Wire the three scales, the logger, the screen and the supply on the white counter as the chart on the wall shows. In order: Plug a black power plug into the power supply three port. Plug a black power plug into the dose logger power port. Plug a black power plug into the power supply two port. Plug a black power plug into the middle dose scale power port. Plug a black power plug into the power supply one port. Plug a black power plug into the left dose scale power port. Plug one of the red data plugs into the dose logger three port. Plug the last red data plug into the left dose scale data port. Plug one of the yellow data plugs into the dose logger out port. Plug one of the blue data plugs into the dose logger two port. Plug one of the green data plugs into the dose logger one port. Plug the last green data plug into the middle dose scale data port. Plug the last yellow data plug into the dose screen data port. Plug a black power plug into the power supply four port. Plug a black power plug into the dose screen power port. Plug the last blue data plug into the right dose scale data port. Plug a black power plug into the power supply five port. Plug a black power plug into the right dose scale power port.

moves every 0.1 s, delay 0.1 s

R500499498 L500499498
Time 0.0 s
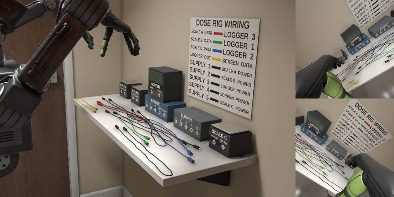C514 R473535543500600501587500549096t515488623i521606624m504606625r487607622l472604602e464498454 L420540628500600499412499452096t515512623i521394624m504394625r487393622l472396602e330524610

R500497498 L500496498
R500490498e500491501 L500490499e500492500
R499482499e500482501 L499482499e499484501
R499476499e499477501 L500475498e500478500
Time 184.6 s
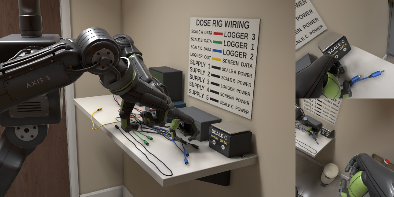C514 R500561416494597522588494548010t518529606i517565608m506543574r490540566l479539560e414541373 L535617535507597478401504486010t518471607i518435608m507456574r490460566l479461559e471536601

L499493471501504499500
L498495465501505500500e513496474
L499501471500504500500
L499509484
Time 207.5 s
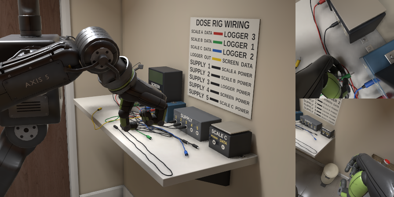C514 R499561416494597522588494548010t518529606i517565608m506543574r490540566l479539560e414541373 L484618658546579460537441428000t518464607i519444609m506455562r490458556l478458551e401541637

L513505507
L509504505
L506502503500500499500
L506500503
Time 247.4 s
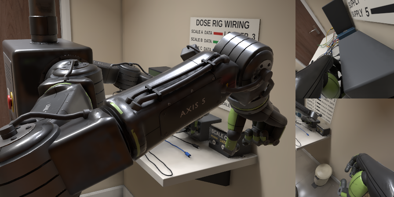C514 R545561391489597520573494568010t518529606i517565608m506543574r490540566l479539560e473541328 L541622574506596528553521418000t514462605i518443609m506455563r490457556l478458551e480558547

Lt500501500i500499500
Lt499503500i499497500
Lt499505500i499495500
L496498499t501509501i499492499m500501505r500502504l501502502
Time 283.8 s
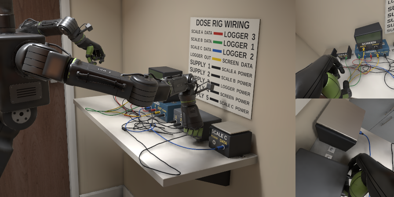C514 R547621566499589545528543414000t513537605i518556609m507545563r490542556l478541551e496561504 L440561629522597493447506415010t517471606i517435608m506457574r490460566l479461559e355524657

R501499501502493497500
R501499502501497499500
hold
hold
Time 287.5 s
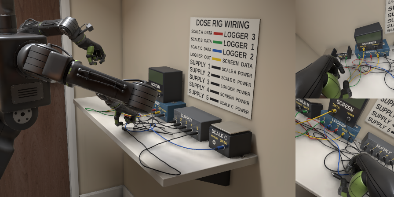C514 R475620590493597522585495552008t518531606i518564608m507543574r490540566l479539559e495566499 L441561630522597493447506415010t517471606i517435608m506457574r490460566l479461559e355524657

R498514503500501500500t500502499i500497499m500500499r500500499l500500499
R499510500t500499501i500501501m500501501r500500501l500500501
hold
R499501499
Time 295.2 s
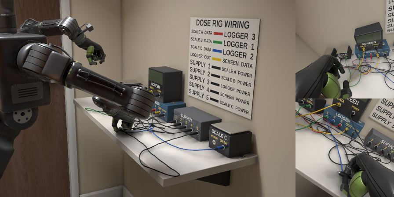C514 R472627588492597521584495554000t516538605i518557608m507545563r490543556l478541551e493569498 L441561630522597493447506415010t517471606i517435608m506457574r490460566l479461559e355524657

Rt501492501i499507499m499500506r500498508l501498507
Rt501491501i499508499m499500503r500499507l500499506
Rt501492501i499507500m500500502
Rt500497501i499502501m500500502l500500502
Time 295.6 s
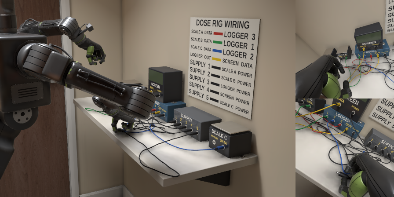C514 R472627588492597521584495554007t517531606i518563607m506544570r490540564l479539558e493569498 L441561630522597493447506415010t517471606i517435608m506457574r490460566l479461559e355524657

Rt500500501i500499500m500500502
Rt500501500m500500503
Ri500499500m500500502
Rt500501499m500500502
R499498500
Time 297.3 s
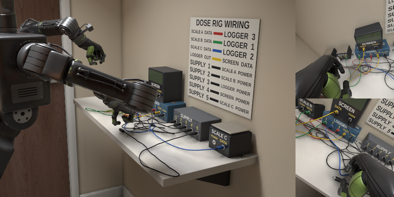C514 R473619589492597522583494555010t518530606i517565608m506543574r490540566l479539560e495565498 L441561630522597493447506415010t517471606i517435608m506457574r490460566l479461559e355523657

R499522499500491500500t500502499i501497499m500500499r499500500l500500499
R499515498t500507498i501494498m500500497r500501498l500500498
R499507499t500499501i500500501m500500501r500500501l500500501
Rt500498502i499502502
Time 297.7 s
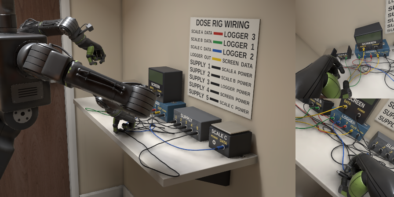C514 R472627588490597520577495563002t518535605i519560606m506543572r490540564l478539558e494567495 L441561630522597493447506415010t517471606i517435608m506457574r490460566l479461559e355523657

Rt500496502i499504502
Ri499504502r500500501
Rt500498501i499504502
hold
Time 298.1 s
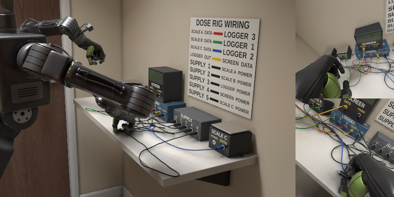C514 R472627588490597520577495563006t518532606i518562607m506543574r490540566l478539559e494568495 L441561630522597493447506415010t517471606i517435608m506457574r490460566l479461559e355523657

hold
Rt499498500
Rt500504500i501496501
R500498499
Ri500495500
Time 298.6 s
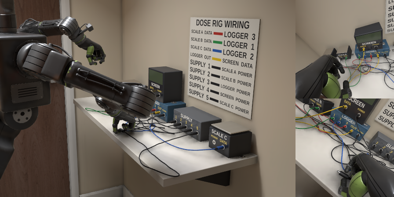C514 R472627588490597521577494563007t517531606i518562608m506543574r490540566l478539559e494567495 L441561630522597493447506415010t517471606i517435608m506457574r490460566l479461559e355523657

Ri500494500
R499499500t500499500i500497500
Rt501507495i502491494m500500499r500500499l501500499
Rt502518488i504482487m500500497r500500497l501500497
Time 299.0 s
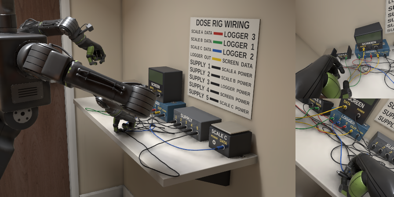C514 R473627588490597520577495563001t518534607i518558609m506543574r490540566l478539559e494567495 L441561630522597493447506415010t517471606i517435608m506457574r490460566l479461559e355523657

Rt504525482i506477481
Rt503524484i505477483m500500497r500500497
Rm500500497r500500497l501500498
Rm500500497l501501498
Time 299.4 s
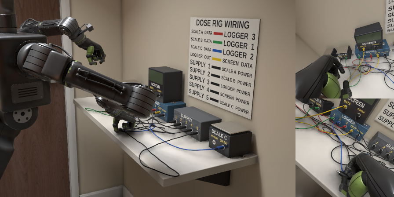C514 R472627588490597520577495563000t518536605i519556607m506543571r490540563l479539557e494567495 L441561630522597493447506415010t517471606i517435608m506457574r490460566l479461559e355523657

Rt503524483i505476482m500500497r500500497l501501498
Rm500500497r500500497l500500498
hold
R499495499t503525482i505476481m500500497r500501497l500500498
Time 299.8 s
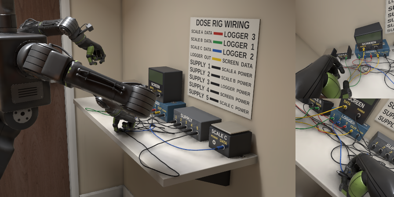C514 R473627588490597520577495563000t518536606i519556608m506543567r490540560l479540554e494567495 L441561630522597493447506415010t517471606i517435608m506457574r490460566l479461559e355523657

R500482499500501500500e504490501
R504469496500504500500e506484499
R515463485500512500500i506475480m500501498r499501499l500501499e505482490
R526466473500521500500e504482481
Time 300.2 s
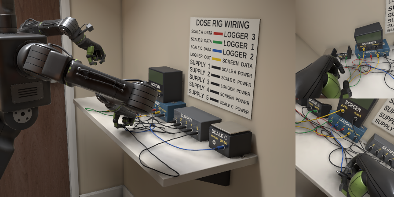C514 R473620588491597521579495561000t518536606i519556609m507543564r491541557l479540552e495564495 L441561630522597493447506415010t517471606i517435608m506457574r490460566l479461559e355524657

R535476464500527500500
R540486458499531500500r500501499l500501499
R540493455499534500500
R539496455499536499500
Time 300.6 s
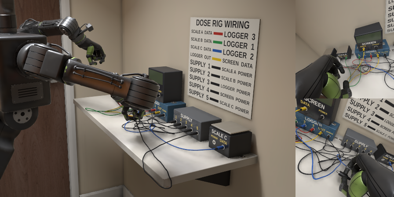C514 R488609574499597523596495527000t518536606i519556609m507544563r490541557l478541551e496558485 L441561630522597493447506415010t517471606i517435608m506457574r490460566l479461559e355524657

R538498453499538499500e497494486
R537499453499539500500
R538501455499539500500
R540504458498538499500
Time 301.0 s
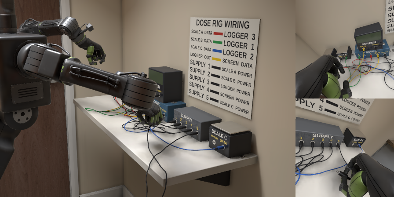C514 R506608554511597520596495472000t518536606i519556609m507544563r490542556l478542551e494555477 L441561630522597493447506415010t517471606i517435608m506457574r490460566l479461559e355523657

R544505461498536499500
R547507466499532500500e501499502
R549510471499528500500e502501506
R547512478499524499500e503504512
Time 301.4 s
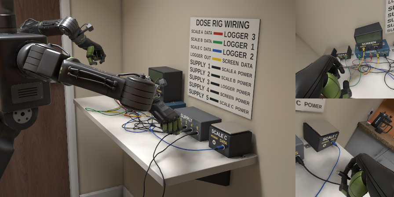C514 R526611537519598510568494427000t518536606i519556609m507544563r490542556l478542551e494555475 L441561630522597493447506415010t517471606i517435608m506457574r490460566l479461559e355524657

R537513490500515499500
R526513499500507499500
R512507502500503499500
hold
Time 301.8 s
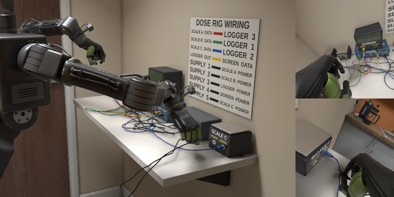C514 R544617531520598504548494412000t518536606i518556609m507544563r490542556l478542551e495558481 L441561629522597493447506415010t517471606i517435608m506457574r490460566l479461559e355524657

hold
R498499500
hold
hold
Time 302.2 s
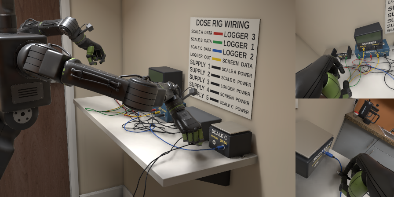C514 R544618531521598504547494412000t518536606i518556609m507544563r490542556l478542551e495558482 L441561629522597493447506415010t517471606i517435608m506457574r490460566l479461559e355523657

R499499501
hold
R498498501
hold
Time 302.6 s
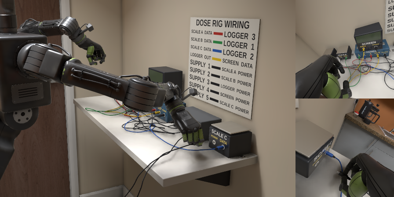C514 R544618532521598504547494412000t518536606i518556609m507544563r490542556l478542551e495558482 L441561630522597493447506415010t517471606i517435608m506457574r490460566l479461559e355524657

hold
hold
hold
hold
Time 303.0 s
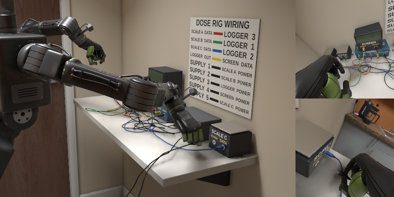C514 R544618532521598504547494412000t518536606i518556609m507544563r490542556l478542551e495558482 L441561629522597493447506415010t517471606i517435608m506457574r490460566l479461559e355524657

hold
hold
hold
hold
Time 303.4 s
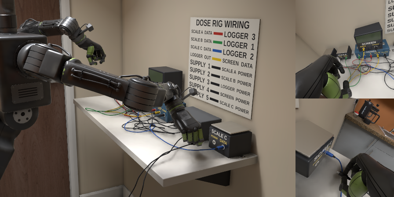C514 R544618532521598504547494412000t518536606i518556609m507544563r490542556l478542551e495558482 L441561629522597493447506415010t517471606i517435608m506457574r490460566l479461559e355524657

hold
hold
hold
hold
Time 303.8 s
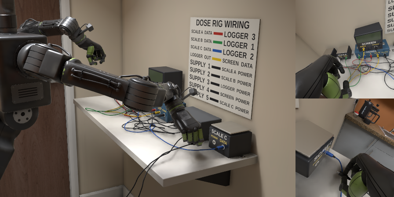C514 R544618532521598504547494412000t518536606i518556609m507544563r490542556l478542551e495558482 L441561629522597493447506415010t517471606i517435608m506457574r490460566l479461559e355524657

hold
hold
hold
hold
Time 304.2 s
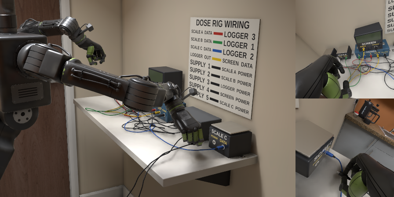C514 R544618532521598504547494412000t518536606i518556609m507544563r490542556l478542551e495558482 L441561629522597493447506415010t517471606i517435608m506457574r490460566l479461559e355524657

hold
hold
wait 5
R507499504499499500500
R515499509499498501500
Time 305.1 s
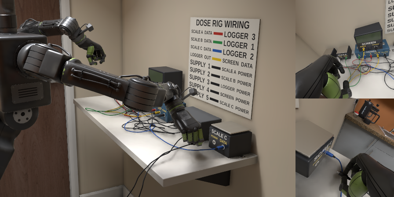C514 R544618532521598504547494412000t518536606i518556609m507544563r490542556l478542551e495558482 L441561629522597493447506415010t517471606i517435608m506457574r490460566l479461559e355524657

R519500511500497501500
R518501510
R515502508500499500500
R512504507
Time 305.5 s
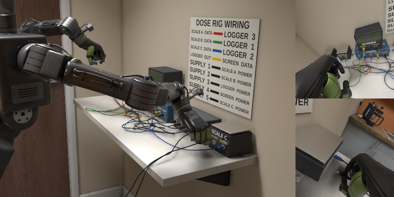C514 R552619536520598504550494413000t518536606i518556609m507544563r490542556l478542551e496559488 L441561630522597493447506415010t517471606i517435608m506457574r490460566l479461559e355524657

R508503505
R506501504
R505500503
R505499503
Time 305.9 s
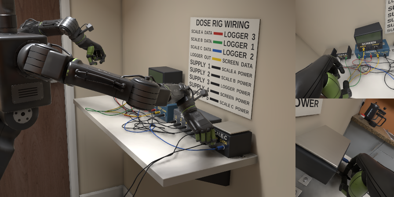C514 R556621539519598504550494414000t518536606i518556609m507544563r490542556l478542551e496560493 L441561629522597493447506415010t517471606i517435608m506457574r490460566l479461559e355523657

R505498504500504499500
R505498505500507499500
R506498506500509499500
R507498507501510499500
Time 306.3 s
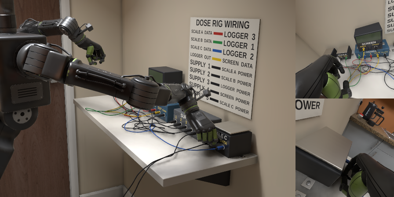C514 R558621540520598503545493411000t517537606i518556609m507544563r490542556l478542551e496561497 L441561629522597493447506415010t517471606i517435608m506457574r490460566l479461559e355523657

R509498508501510499500
R508499507501508499500
R507498507501504499500
hold
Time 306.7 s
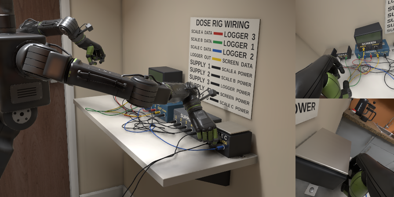C514 R560621541520598500532493406000t513537606i518556609m507544563r490542556l478542551e496562506 L440561629522597493447506415010t517471606i517435608m506457574r490460566l479461559e355524657

R503498504501494499500e503495496
R501498502500489500500
R501498502500492500500
hold
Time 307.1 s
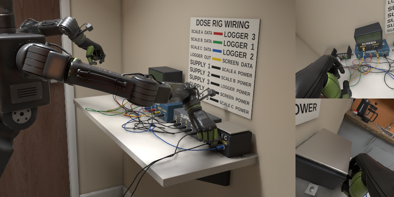C514 R560621541521598501538493408000t513537606i518556609m507544563r490542556l478542551e496560503 L441561629522597493447506415010t517471606i517435608m506457574r490460566l479461559e355524657

R501498503
hold
Rt506520487i505480485r500501500
R498498501t502507496i502492496
R496498499t500499500i500501500r500499500
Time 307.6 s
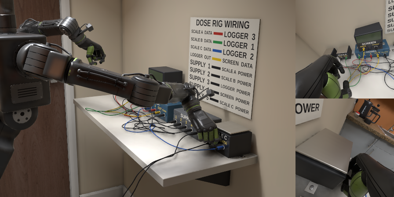C514 R560621540521598501540493409000t514537606i518556609m507544563r490542556l478542551e497560502 L441561630522597493447506415010t517471606i517435608m506457574r490460566l479461559e355524657

R496499499500499501500t499497500i499503500r500499500
Rt499495500i499505500
Rt500488500i498511498m500499505r500499504l500499504
R496497499t502491501i499511498m500498507l500499503
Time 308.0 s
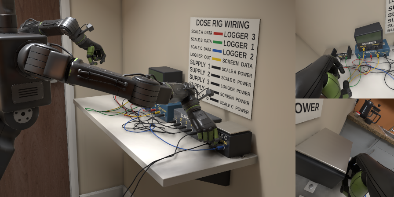C514 R559621540520598502541493409003t514534606i518560609m507544563r490542556l478542551e497560500 L441561630522597493447506415010t517471606i517435608m506457574r490460566l479461559e355523657

R490489495t503496500i499506498m500499509r500499507l501498506
R483482491i500500499m500500506l500500503
R473478483i500497500m500501504r500500504l500500503
R464477475m500501502l500500502
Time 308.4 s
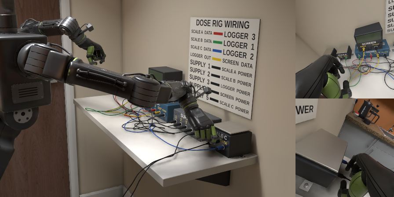C514 R556617538520598502541493409014t516527606i517569607m507543572r490540563l479540556e497559495 L441561630522597493447506415010t517471606i517435608m506457574r490460566l479461559e355523657

R466476466m500500502r500500502
R472475460r500500502
R479475458l500500501
R484476458
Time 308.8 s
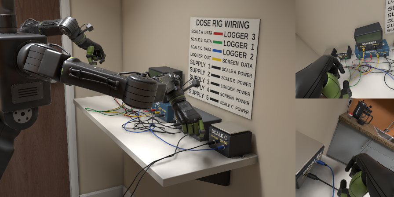C514 R543607525521598502541493409013t517527606i517566607m507543574r490540565l478540558e494554476 L441561629522597493447506415010t517471606i517435608m506457574r490460566l479461559e355523657

R489480465
R492485475l501499501
R495492487
hold
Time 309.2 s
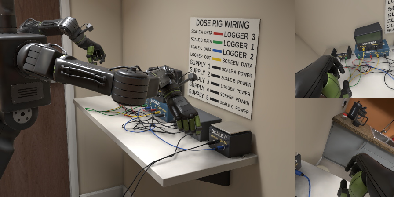C514 R538599509521598502541493409012t517527606i517566607m507543574r490540566l478540559e489548461 L441561629522597493447506415010t517471606i517435608m506457574r490460566l479461559e355523657

hold
hold
R499498500 L501507511500497500500
L504517524499493500500
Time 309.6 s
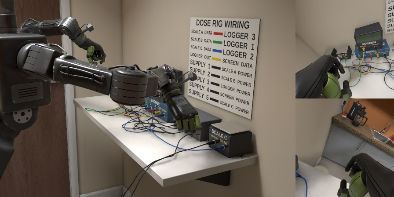C514 R538599508520598502541493409012t517527606i517566607m507543574r490540566l479539560e488547460 L441561630522597493447506415010t517471606i517435608m506457574r490460566l479461559e355524657

L507526535498488500500
L507531542498484500500
L506534545498481500500
L503536545498478500500e507515500
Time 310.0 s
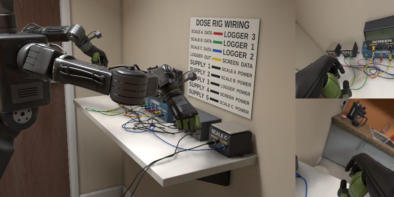C514 R538598508520598502541493409012t517527606i517566607m507543574r490540566l479539560e488547460 L444572643522597494462503408010t517471606i517435608m506457574r490460566l479461559e355530658

L501537544497476500500
L500537544497475500500
L502537544497475500500
L507534544498475500500
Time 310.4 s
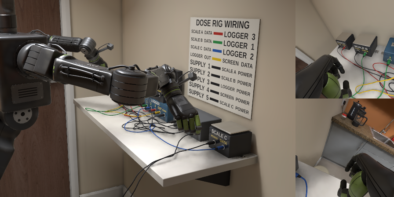C514 R538598508520598502541493409012t517527606i517566607m507543574r490540566l479539560e488547460 L445588663523597497496498400010t517471606i517435608m506457574r490460566l479461559e358538658

L514532545498476500500
L519528543498478500500e541514486
L521524538498482500500e542512482
L521521533499486500500e543513478
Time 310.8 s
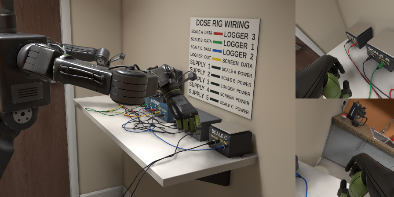C514 R538598508520598502541493409012t517527606i517566607m507543574r490540566l479539560e488547460 L450603683522598502531495405010t517471606i517435608m506457574r490460566l479461559e371545654

L519519527500490500500e542513475
L518518520500494500500e541512472
L515511513500497499500
L507505505
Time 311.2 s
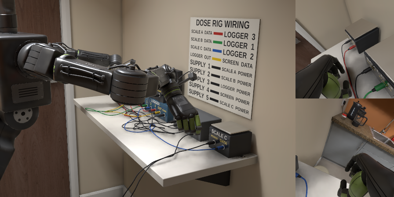C514 R538598508520598502541493409012t517527606i517566607m507543574r490540566l479539560e488547460 L459613696521598503546493412010t517471606i517435608m506457574r490460566l479461559e389550644

hold
hold
hold
hold
